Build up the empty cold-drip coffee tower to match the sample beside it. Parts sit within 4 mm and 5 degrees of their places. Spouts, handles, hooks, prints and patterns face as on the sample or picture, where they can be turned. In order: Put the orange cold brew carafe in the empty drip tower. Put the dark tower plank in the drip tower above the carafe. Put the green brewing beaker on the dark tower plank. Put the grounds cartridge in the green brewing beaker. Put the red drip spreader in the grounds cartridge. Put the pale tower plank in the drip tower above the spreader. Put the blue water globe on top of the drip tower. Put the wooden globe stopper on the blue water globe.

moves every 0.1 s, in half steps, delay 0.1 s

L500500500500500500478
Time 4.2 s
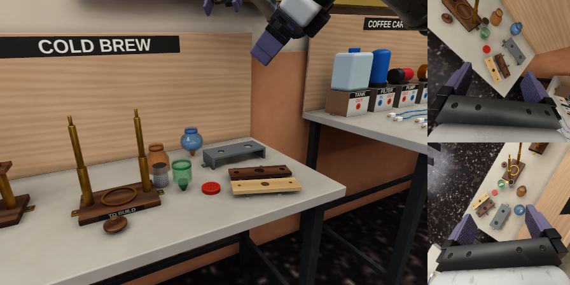C520 R508466478470573438411502546094e587473534 L528498378453570554548469582094e622483387

R504508496502500500500 L496504492
R509520488504500498500 L491508477498498498500
R516538475506500496500 L485516451494494496500
R522560463510500495500 L476526428488488493500
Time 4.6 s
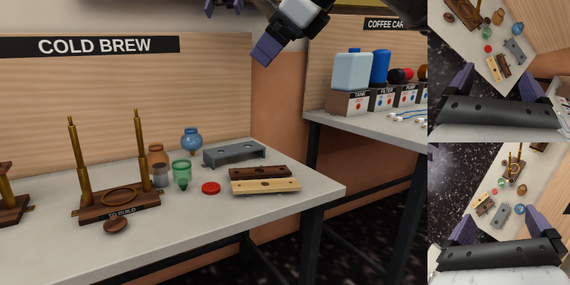C520 R509469477470574440411501546094e589473533 L526500375453571553547469583081e621483386

R533572452512500493500 L471534410483484491500
R541574444514500493500 L470536400479478489500
R550566435514500493500 L468538394475474484500
R558556429514500493500 L468538394471472482500
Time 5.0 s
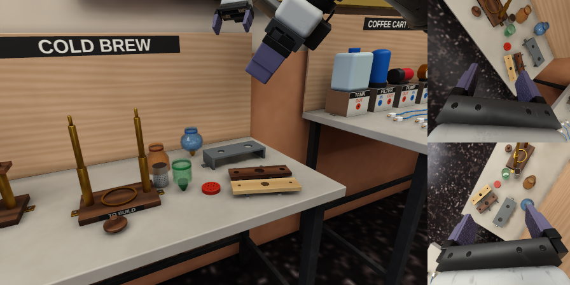C520 R518486464475582448411501546094e597476524 L519508352453582533531479593072e612481375

R562544428514500493500 L466538394473472484500
R568534426514500493500e555508417 L468538394475474486500
R572526426514500493500e559504411 L470534400479480489500
R577520424514500493500e568494406 L473530406483484491500
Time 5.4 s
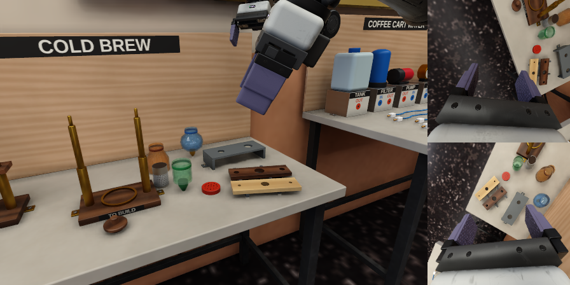C520 R533494448479588457411501546094e609478508 L512516330459590510512495599072e603477365

R572518434514500493500e565486414 L478524429488490493500
R570520442515500491500e554482435 L485518453494494498500
R553520455512498493500 L491510475496496500500
R534518472510500495500
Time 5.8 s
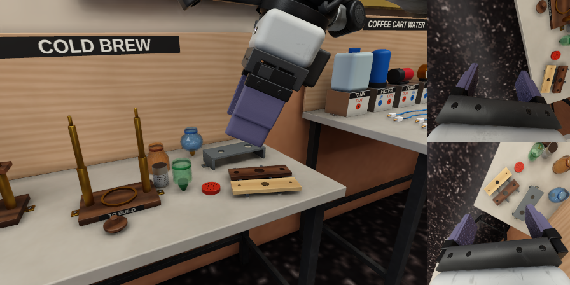C520 R546498436484593466411501546094e619476495 L509520318461592503507499600072e597474360

R517512487 L498500500500500500500
R508504494
hold
hold
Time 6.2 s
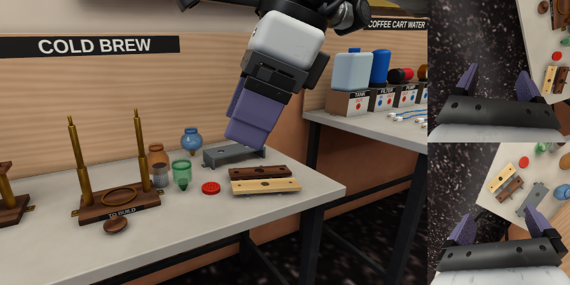C520 R549500433485594469411501546094e622474492 L509520318461592503506500600072e597473359

hold
Re489506511
Re476510527
R498500502
hold
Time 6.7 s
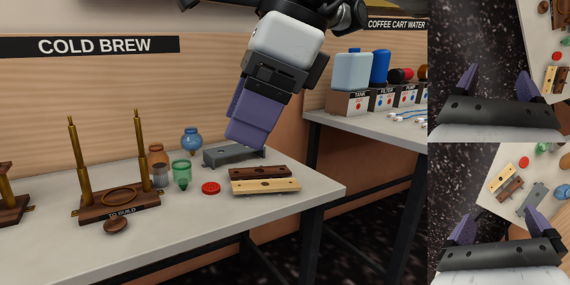C520 R549500433485594469411501546094e620475495 L509520318461592503506500600072e597473359

hold
hold
hold
B500500496
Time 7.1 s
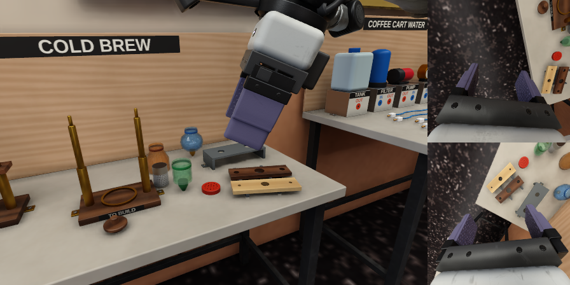C520 R549500433485594469411501546094e619475496 L509520318461592503506500600072e597473359

B500500487
R500500500 B500500476
B500500466
B500500456
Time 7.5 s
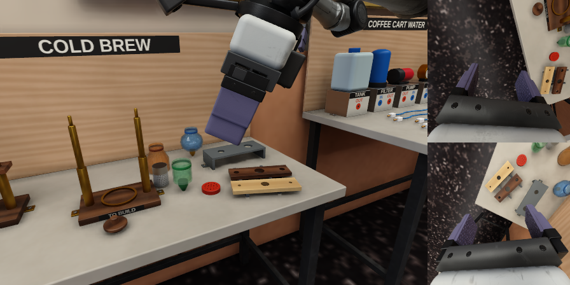C520 R548500438483594470415501552094e622475495 L501520325461592505513500599072e591473360

B500500447
B500500439
B500500432
B500500427
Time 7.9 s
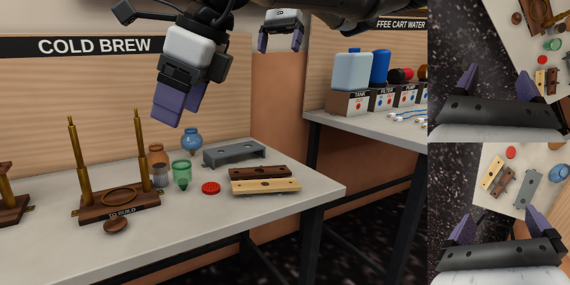C520 R549500449478594473425501566094e632475493 L482520347463592512530500595072e577473366

B500500423
B500500421
B500500419
B500500420
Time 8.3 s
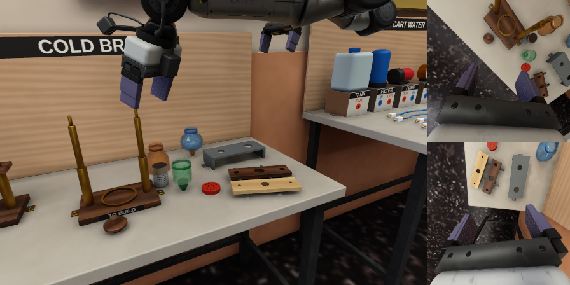C520 R552500465472594479443501582094e643475488 L463520381467592520552500586072e560473377

B500500422
B500500426
B500500431
B500500437
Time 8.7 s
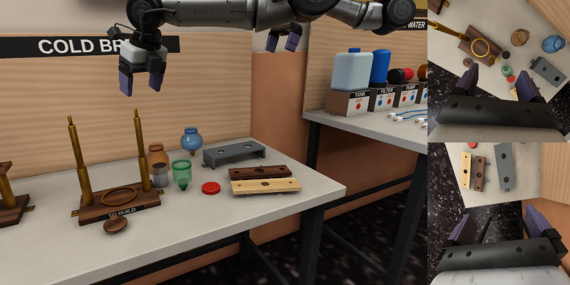C520 R559500478469594486462501593094e652475480 L453520417472592527569500572072e547473391

B500500444
B500500453
B500500463
B500500473
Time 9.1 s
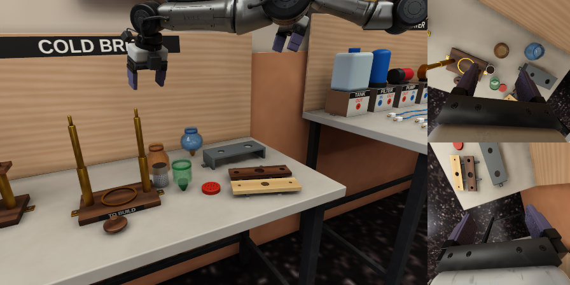C520 R564500486467594491476501597094e657475474 L451520441476592531579500561072e540473401

B500500484
B500500494
hold
hold
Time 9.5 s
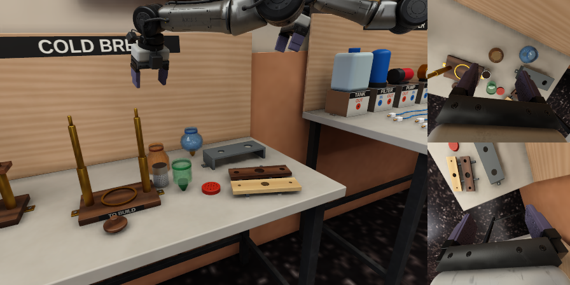C520 R566500488467594492479501598094e658475473 L451520445477592532581500559072e539473404

hold
hold
R500504500 L500504500
R500512500e500512500 L500512500e500512500
R500524500e500526500 L500524500e500526500
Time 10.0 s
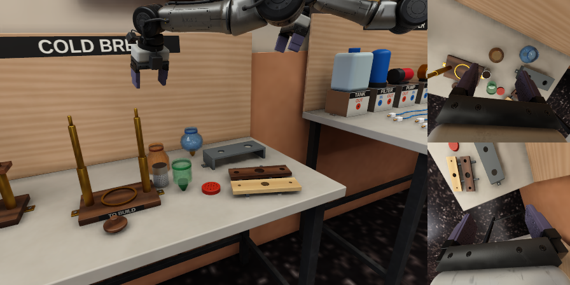C520 R566500488467594492479501598094e658475473 L451521445477592532581500559072e539473403

R500534500e500538500 L500534500e500538500
R500544500e500542500 L500544500e500542500
R500554500e503542500 L500552500e500544500
R500552500e503542500 L500552500e500542500
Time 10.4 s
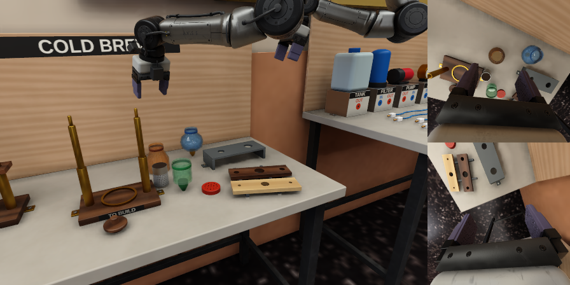C520 R566509488467594492479501598094e658482473 L451529445477592532581500559072e539480404

R500544500e500542500 L500546500e500542500
R500540500e500542500 L500540500e500542500
R500540500e500542500 L500540500e501542501
R500542500e500542500 L500542500e501542501
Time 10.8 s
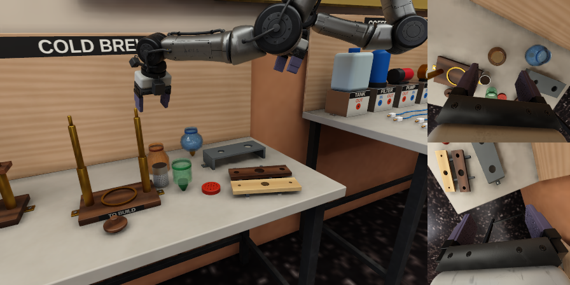C520 R566520488467594492479501598094e659494473 L451540445477592532581500559072e539492404

R500544500e500542500 L500544500e500542500
R500540500e500542500 L500540500e500542500
R500538500e500542500 L500538500e500542500
R500542500e500542500 L500542500e500542500
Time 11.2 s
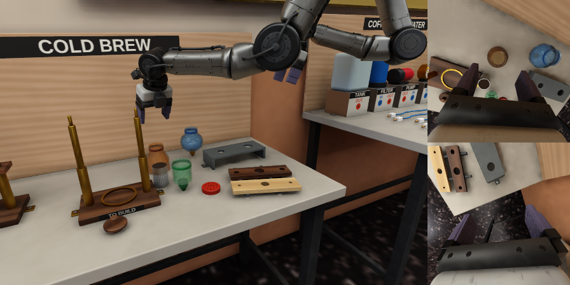C520 R566529488467594492479501598094e659503473 L451549445477592532581500559072e539501404

R500542500e500542500 L500542500e500542500
R500540500e500542500 L500540500e500542500
R500540500e500542500 L500540500e500542500
R500540500e500542500 L500540500e500542500
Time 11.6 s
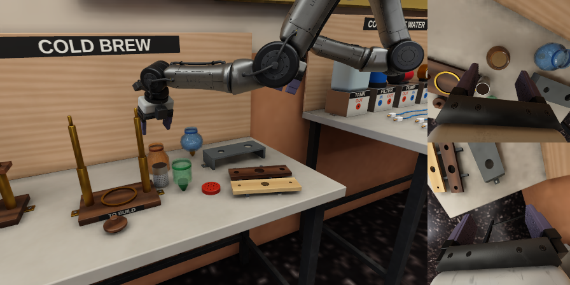C520 R566538488467594492479501598094e659512473 L451559445477592532581500559072e539510404

R500538500e500542500 L500538500e500542500
R500530500e497542500 L500530500e501542499
R500520500e499530499 L500520500e500530497
hold
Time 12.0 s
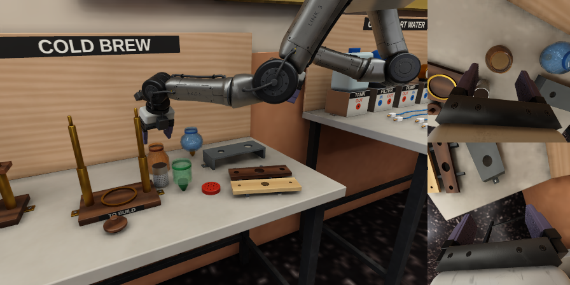C520 R566544488467594492479501598094e658519473 L451565445477592532581500559072e539517404

hold
hold
hold
L500502503
L497512509
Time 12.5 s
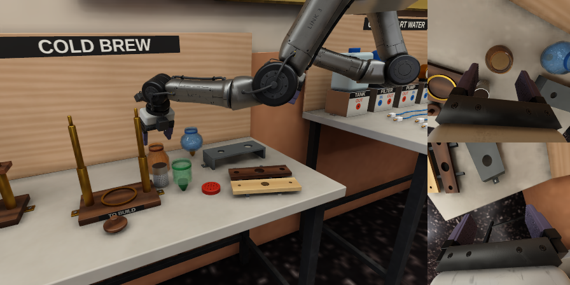C520 R566545488467594492479501598094e658520473 L451565445477592532581500559072e539518403

L493524516500502500500
L491536522
L491542522
L491538516
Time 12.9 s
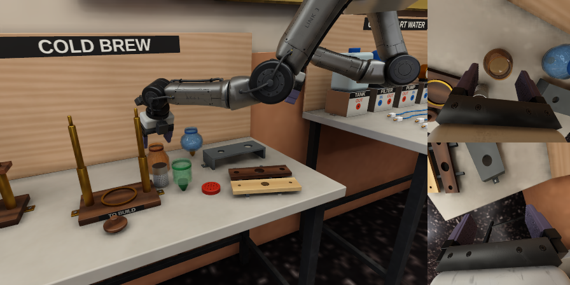C520 R566545488467594492479501598094e658520473 L450570448478592532581500558072e537517406

L493530510
hold
hold
L500502500
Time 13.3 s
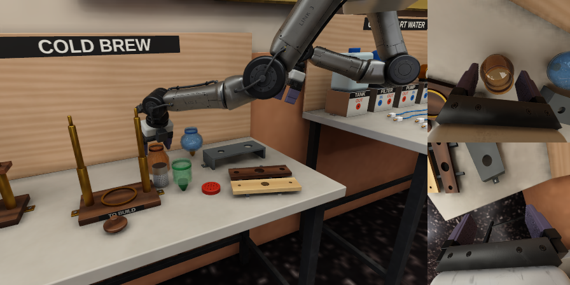C520 R566545488467594492479501598094e658520473 L448576451477592532581500558072e534515409

L500502500
L500500500
L500500500500500500464
hold
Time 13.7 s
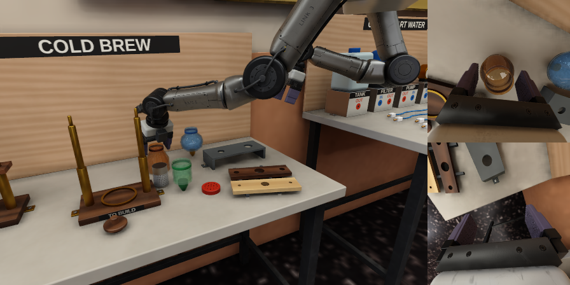C520 R566545488467594492479501598094e658520473 L448576451477592532581500558072e534515409

L500500500
hold
hold
hold
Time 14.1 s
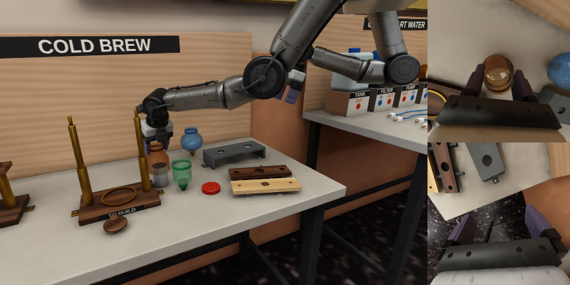C520 R566545488467594492479501598094e658520473 L448576451477592532581500558048e534515409

hold
hold
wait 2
L500484500
L497464497
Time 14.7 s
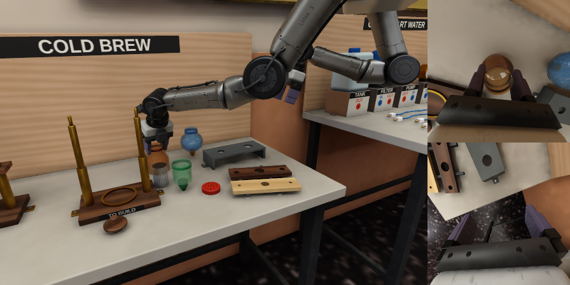C520 R566545488467594492479501598094e658520473 L449575451477592532581500558048e534515409

L488440486500498500500
L478426471500496500500
L454430452500494500500
L437446436500494500500
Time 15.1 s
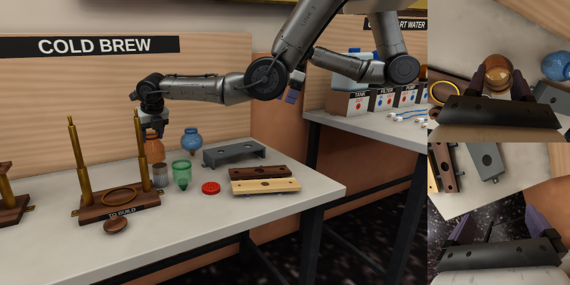C520 R566545488467594492479501598094e658520473 L444561445476592531580500560048e532514406

L425462425500492500500e442466465
L426478418499492501500
L435492409499492501500
L448502403500494500500
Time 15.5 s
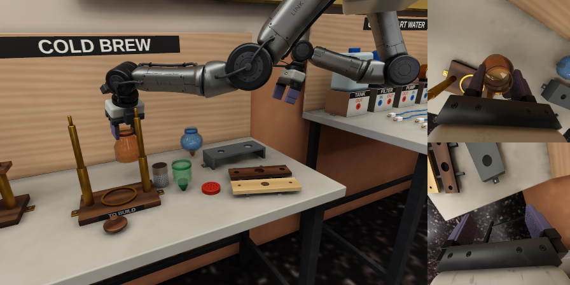C520 R566545487467594492479501598094e658520473 L430556430475592530577500564048e523508400

L475516398500494500500
L502528398500492500500
L531540411500492500500
L541544432
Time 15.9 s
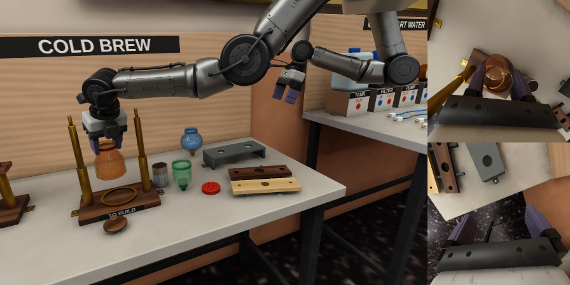C520 R566545487467594492479501598094e658520473 L427561406473592529573500569048e520507388

L534540461500496500500
L518530481
L505516494
L501506499
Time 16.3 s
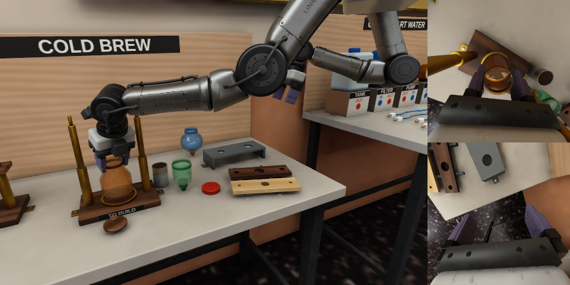C520 R566545488467594492479501598094e658520473 L432568400473592528572500570048e525510385

hold
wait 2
L500506500
L501512501
L501514501
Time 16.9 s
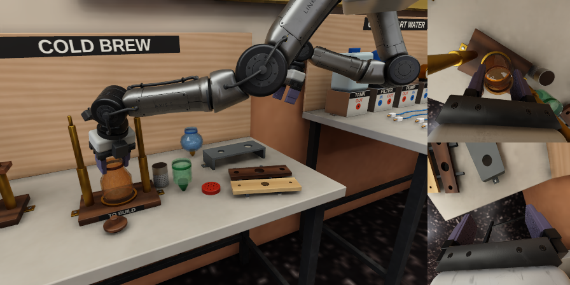C520 R566545488467594492479501598094e658520473 L432568400473592528572500570048e525510385

L499512501
L500510500
L500508500
L500506500
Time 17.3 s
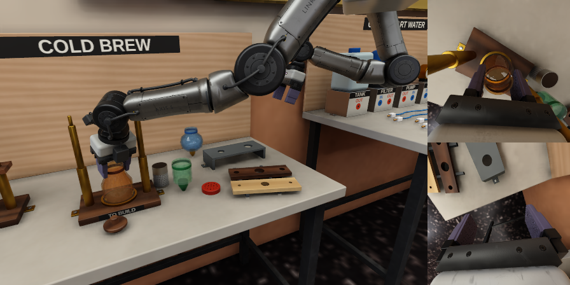C520 R566545488467594492479501598094e658520473 L432571400473592528572500570048e524509386

hold
L500502500
hold
L501502499500500500526
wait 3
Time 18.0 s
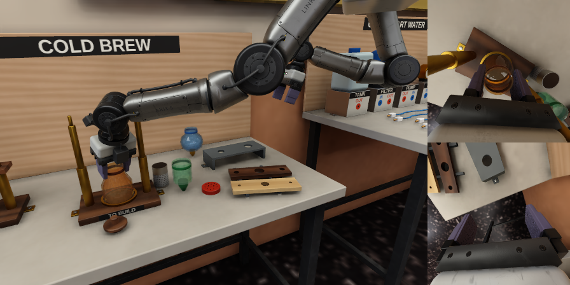C520 R566545488467594492479501598094e658520473 L432572400473592528572500570048e524509386

L500502500
hold
hold
hold
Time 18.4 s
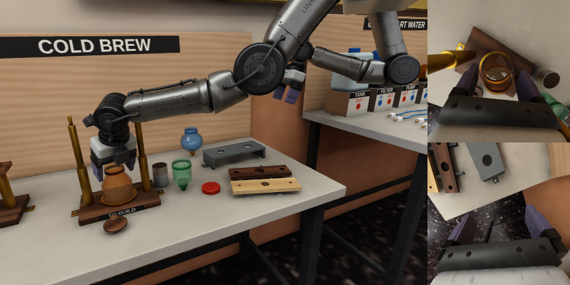C520 R566545488467594492479501598094e658520473 L432572400473592528572500570074e524509386

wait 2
L504486496
L508468488499502501500
L512450470496510504500e524512462
L515438451492520509500
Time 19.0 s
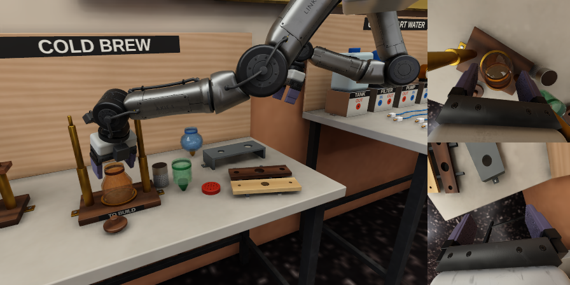C520 R566545488467594492479501598094e658520473 L433569399472592528572500569074e526511385

L521438440486532515500
L525450438484544520500
L528466447481550520500
L531478458480550522500
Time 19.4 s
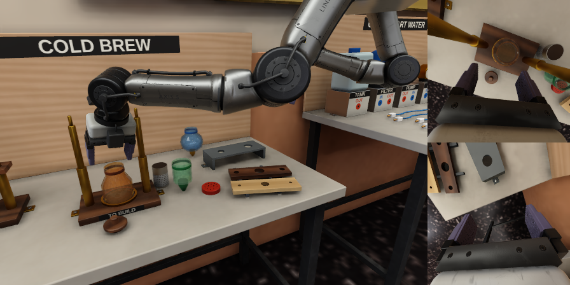C520 R566545488467594492479501598094e658521473 L438555386468591526587517547074e535513368

L531486469480550522500
L535492478478550521500
L536494485477548519500
L538496489475548521500
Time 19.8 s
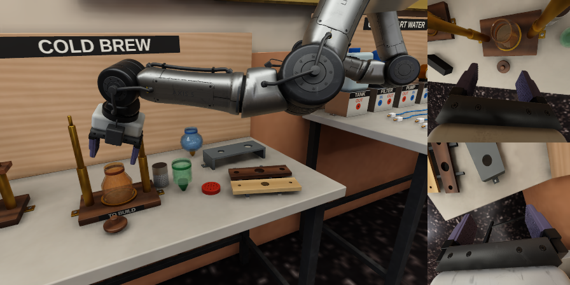C520 R566545488467594492479501598094e658521473 L444553380464590524593534513074e542513359

L538498494475548521500
L541502497475548521500
L541502503474548519500e538484451
L543502504472548518500
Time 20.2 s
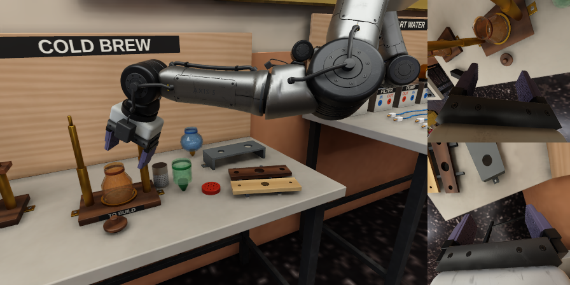C520 R566545488467594492479501598094e658520473 L454552379457588521582548467074e553511346

L543504507472548518500
L546506510472546518500
L547504514471546517500
L547504517471546517500
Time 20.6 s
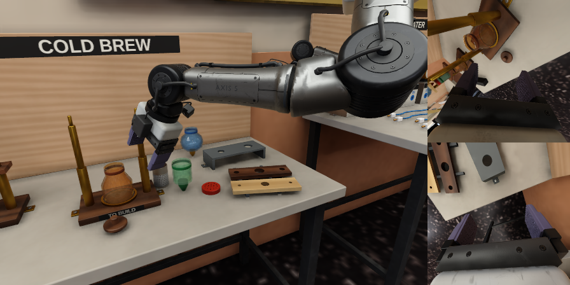C520 R566545488467594492479501598094e658520473 L464553381452586518557546432074e561507338

L549506518470546518500
L550508519468546517500
L550506522467546515500
L549506524467544515500
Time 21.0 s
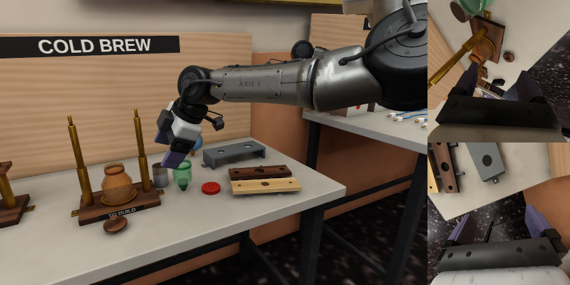C520 R566545488467594492479501598094e658520473 L473554384448584516528534410074e565503332

L552508524467544515500
L553510525467544515500
L553508528465544514500
L553508528464544513500e502488489
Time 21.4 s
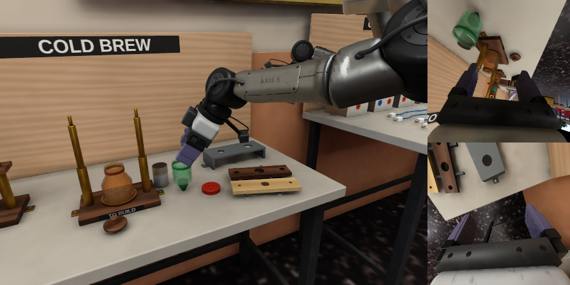C520 R566545488467594492479501598094e658520473 L486556390442581513489508401074e569500328

L552508529464542513500e501492493
L555510532464542513500e504498498
L556512533464542513500e504504501
L558512532461542513500e504506504
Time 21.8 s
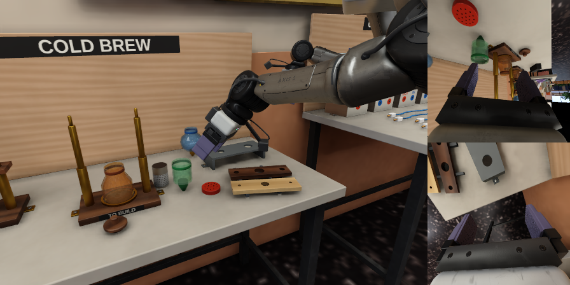C520 R566545488467594492479501598094e658520473 L497558397438578510459478412074e570499327

L555510532461540513500
L556510533459540511500
L558512535459540511500
L558512535458540510500
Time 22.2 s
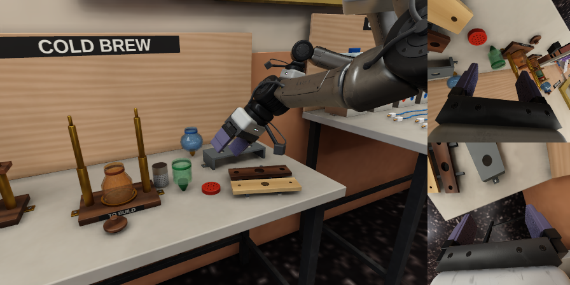C520 R566545488467594492479501598094e658520473 L508560403434575507441454434074e570501328

L556514536458538510500
L556514536458538510500
L559514536458538507500
L558514535456538509500
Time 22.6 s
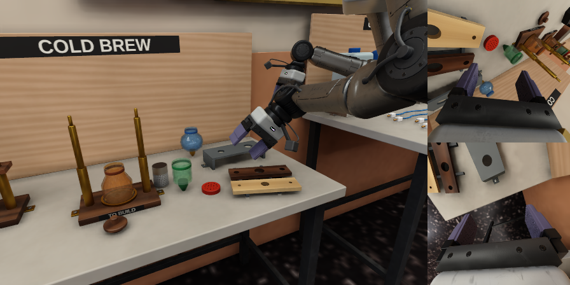C520 R566545488467594492479501598094e658520473 L522563412429570504431432477074e573507335

L555516535456536509500
L556516536456536509500
L556516536455536507500
L556518533454534506500
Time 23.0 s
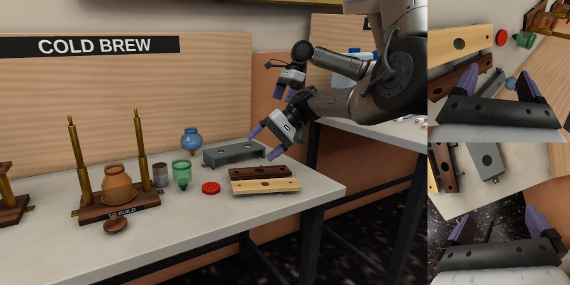C520 R566545488467594492479501598094e658520473 L535566420425566501435427520074e576512342

L552518532454534506500e504524539
L551520531454534506500
L549522529454534506500
L546520527455530504500
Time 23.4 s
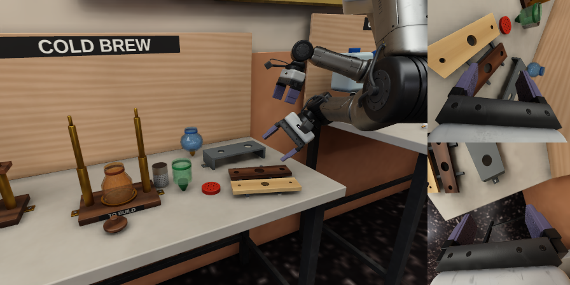C520 R566545488467594492479501598094e658520473 L546570426422562498449438559074e577517351

L529512516472518504500
hold
hold
hold
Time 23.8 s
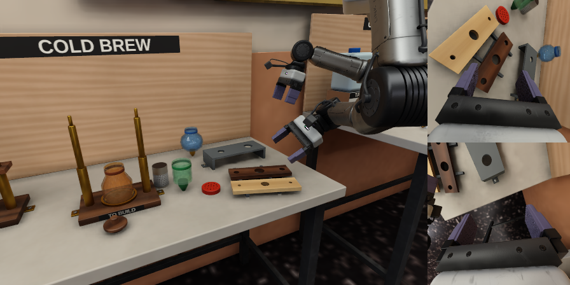C520 R566545488467594492479501598094e658520473 L551572430420560496458448574074e579519354

L517510511480514501500
L532522519459526503500
L535528521451530503500
L528528517451530503500
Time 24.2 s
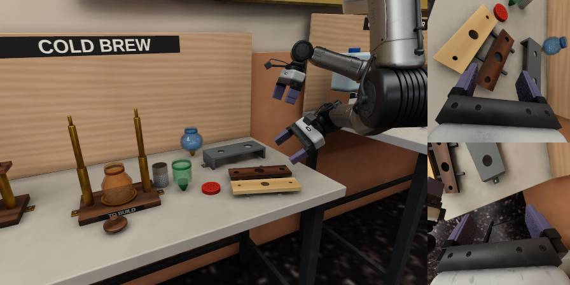C520 R566545487467594492479501598094e658520473 L554574431419558495466459585074e579520357

L516526509453528503500
L506524505459524503500
L500520500469516501500
L497512500480510501500
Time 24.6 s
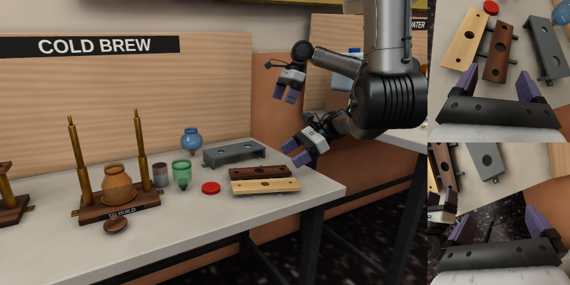C520 R566545488467594492479501598094e658520473 L558580434416554493486491599074e579523364

L497506500
hold
L500500500500500500500
hold
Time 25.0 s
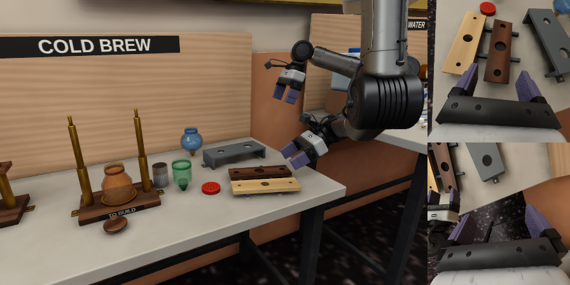C520 R566545488467594492479501598094e658520473 L558582434415553492490500600074e579524365

hold
L496510499
L490520499
L484530499
L480534498e485504510
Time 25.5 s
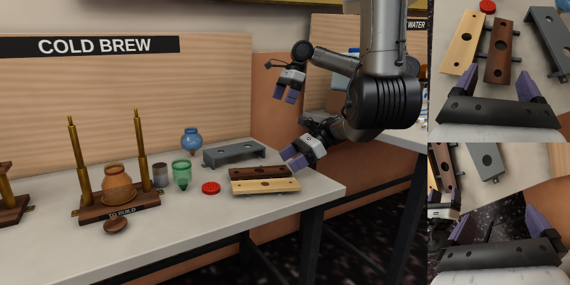C520 R566545488467594492479501598094e658520473 L556586434415553492490500600074e578524367

L483530498
L487520499
L494510500
hold
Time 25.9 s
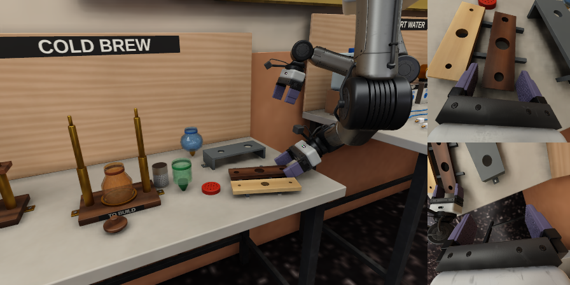C520 R566545488467594492479501598094e658521473 L553590433415553492490500600074e576525368

L500500500
hold
L500500500500502500464
hold
hold
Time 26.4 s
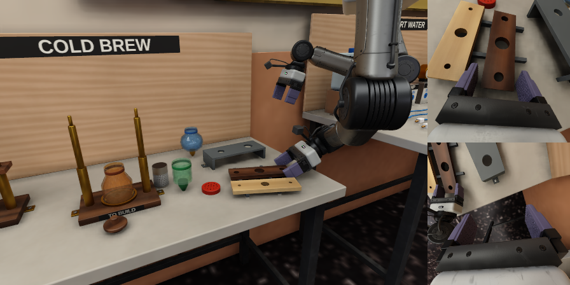C520 R566545488467594492479501598094e658521473 L553590433415553492491500600074e576525368

hold
hold
hold
hold
